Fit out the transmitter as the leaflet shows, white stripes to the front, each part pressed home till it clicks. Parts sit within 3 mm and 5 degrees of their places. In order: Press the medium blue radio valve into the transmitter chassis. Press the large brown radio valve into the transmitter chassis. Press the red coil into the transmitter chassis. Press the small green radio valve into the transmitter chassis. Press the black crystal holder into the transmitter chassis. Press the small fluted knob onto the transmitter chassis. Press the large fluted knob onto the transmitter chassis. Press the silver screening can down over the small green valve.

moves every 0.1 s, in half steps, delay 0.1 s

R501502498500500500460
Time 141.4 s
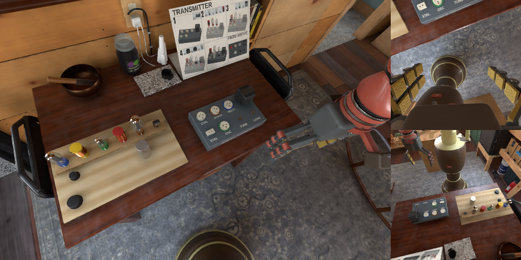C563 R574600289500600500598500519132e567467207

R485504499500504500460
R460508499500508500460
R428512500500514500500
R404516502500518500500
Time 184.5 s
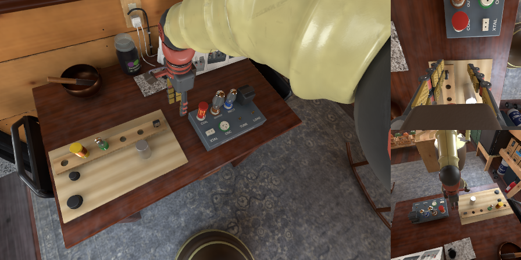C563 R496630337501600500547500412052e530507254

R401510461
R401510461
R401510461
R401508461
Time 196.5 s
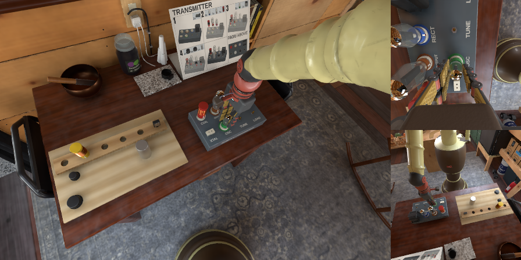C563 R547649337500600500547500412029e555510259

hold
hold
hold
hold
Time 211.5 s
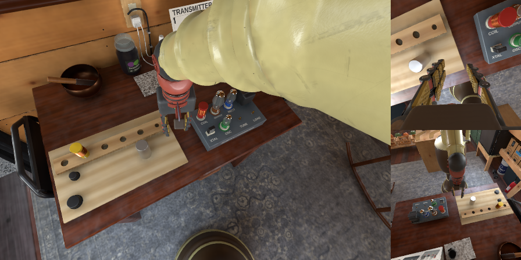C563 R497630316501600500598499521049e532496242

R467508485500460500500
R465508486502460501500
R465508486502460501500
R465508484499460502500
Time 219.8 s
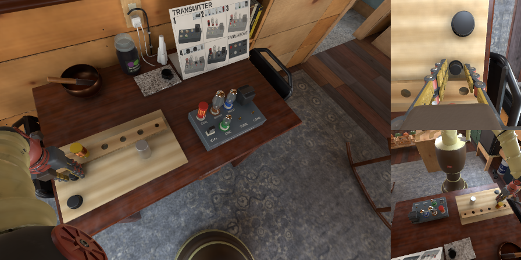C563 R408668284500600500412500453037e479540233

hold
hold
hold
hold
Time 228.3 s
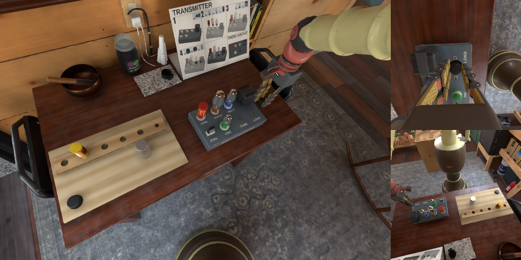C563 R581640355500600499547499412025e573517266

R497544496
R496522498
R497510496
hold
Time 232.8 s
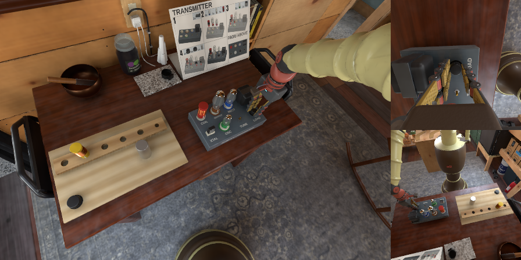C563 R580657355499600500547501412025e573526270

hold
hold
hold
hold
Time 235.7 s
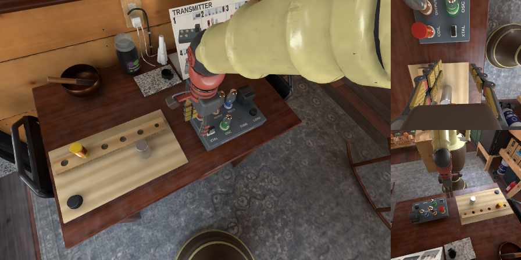C563 R511627317500600500547500412062e539493240

R405516445
R404518443
R403520444
R403518444
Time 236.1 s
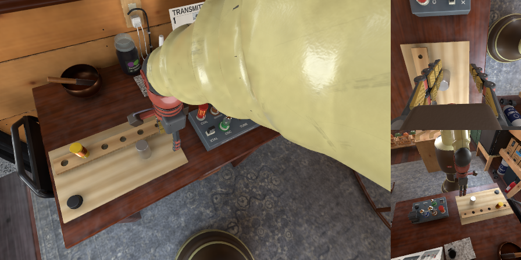C563 R491630306500600500547500412062e529493236

R405518445
R405516445
R405516445
R403516444
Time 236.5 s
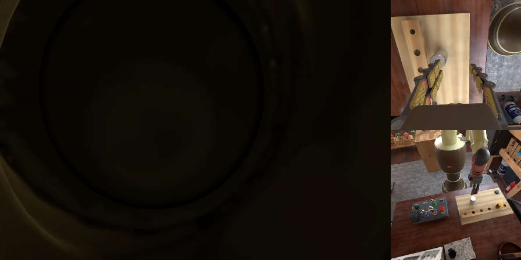C563 R471634295500600500547500412062e519496232

R403518444
R403518444
R405518445
R405518445
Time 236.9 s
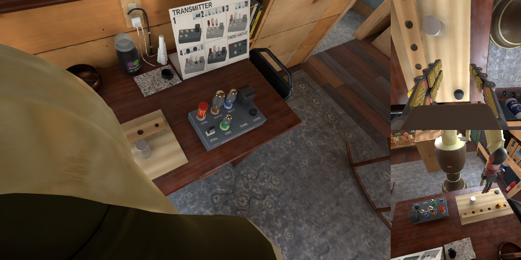C563 R451638283500600500547500412062e507500228

R405520445
R404524447
R406534446
R412542449
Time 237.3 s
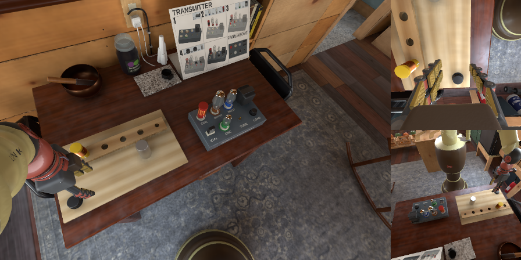C563 R431642272500600500547500412062e496506224

R429550458
R448552470
R473550483
R489540492
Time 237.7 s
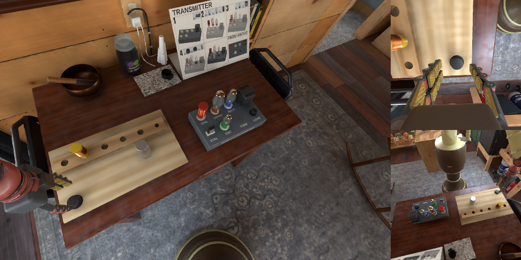C563 R415651264500600500547499412062e485516221

R499522497
hold
hold
hold
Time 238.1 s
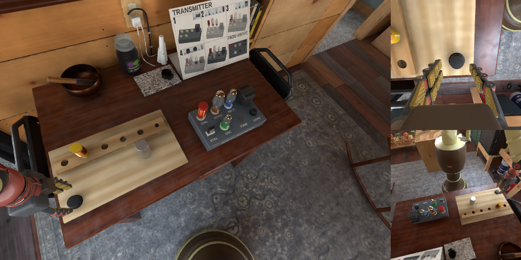C563 R413657262500600499547500412062e483520221

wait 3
R504500500
hold
R504500500
hold
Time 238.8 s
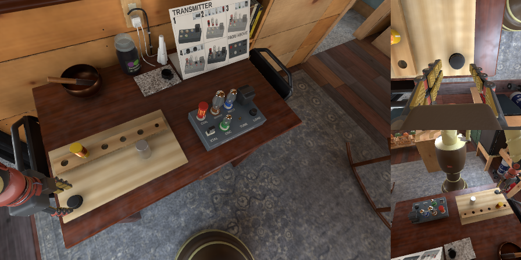C563 R414657263499600499547500412062e483520222

hold
hold
R503516495501500498500
R502532492
R502544492
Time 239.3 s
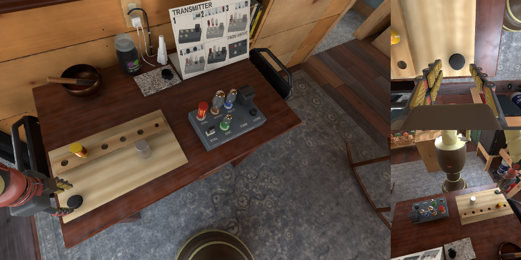C563 R414658262500600500547500412062e483521222

R502542496
R504534497
R503520499
R501508498
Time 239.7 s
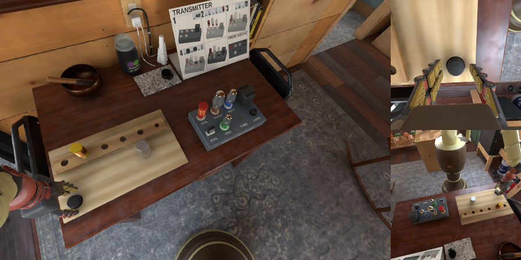C563 R414666262500600500547500412062e481526222

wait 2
R503500499500500500460
R503500499500500500460
R503500499500500500460
hold
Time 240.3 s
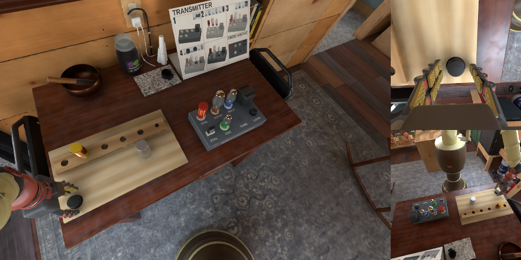C563 R414667262500600500547500412062e480527223

hold
hold
R503500499502500501460
R503500499502500501460
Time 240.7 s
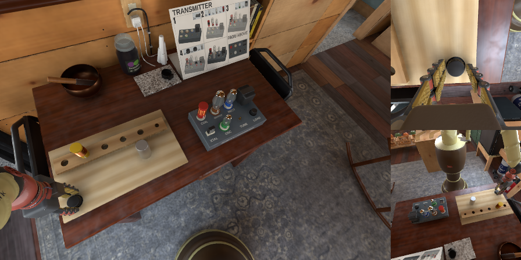C563 R414667262500600500547500412044e480527223

R501500498500498500461
hold
hold
R504500497
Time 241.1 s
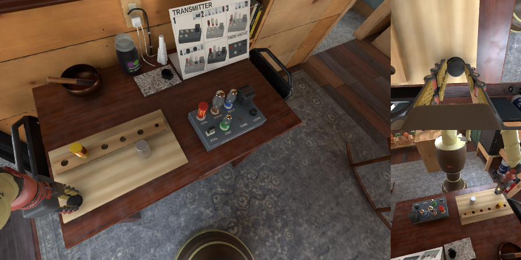C563 R414667262500600500548500412038e480527223

hold
hold
hold
R504474500
R510448503
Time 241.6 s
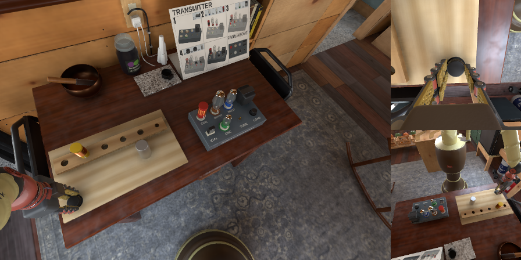C563 R414667262500600500548500412037e480527222

R525418513
R545412522
R563416535
R578432541
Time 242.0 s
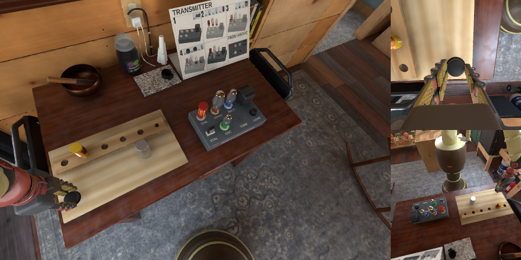C563 R418653264500600500548501412037e486516222

R590452547
R596464550500502500500
R600476550
R602480551
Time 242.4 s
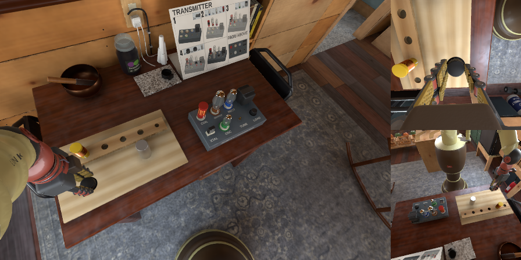C563 R435642274499600500547500412037e498505224

R601484553
R601486553
R601486553
R601486553
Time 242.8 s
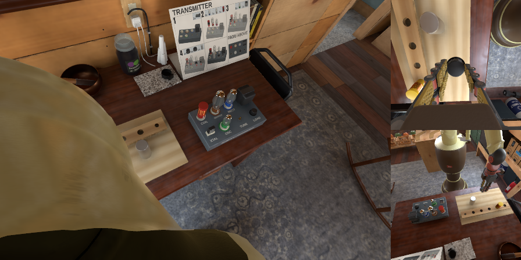C563 R455638285499600500547500412037e510499229

R601484553
R601486553
R601486553
R602486551
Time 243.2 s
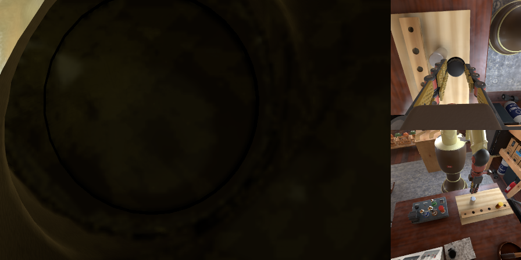C563 R475635297499600500547501412037e521496233

R601484553
R599486552
R599486552
R601486553
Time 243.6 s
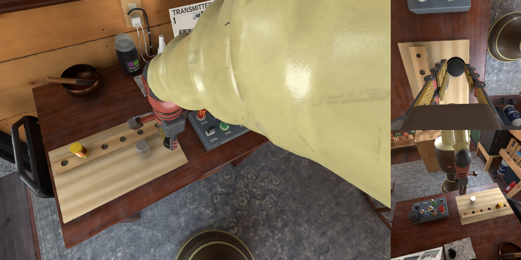C563 R495632308499600500547500412037e531494237

R601486553
R601486553
R599486552
R599486552
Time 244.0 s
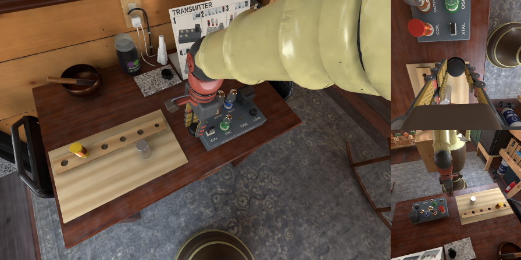C563 R515629319499600500547500412037e541494242

R599486552
R601488553
R601492553
R601498553
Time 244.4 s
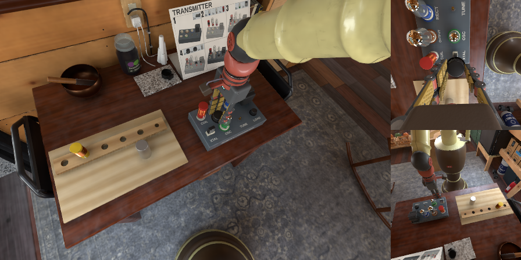C563 R535626330499600500547500412037e551495247

R599510552
R596528549
R581554543
R565576534
